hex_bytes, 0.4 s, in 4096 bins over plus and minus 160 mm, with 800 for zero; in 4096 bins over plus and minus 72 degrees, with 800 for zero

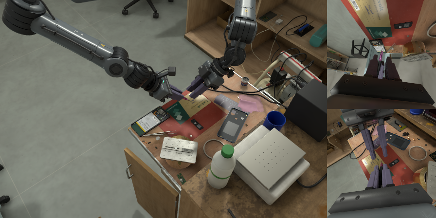R 47 806 665, 68 71 18, 24 1 -97, 11. L 100 804 678, -65 74 -18, 27 0 -96, 24. Camera 1696, -1 80 60, 100 1 0

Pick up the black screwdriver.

62A82867E75C7A998CFFF7F17FC7A380E80E81BCF8
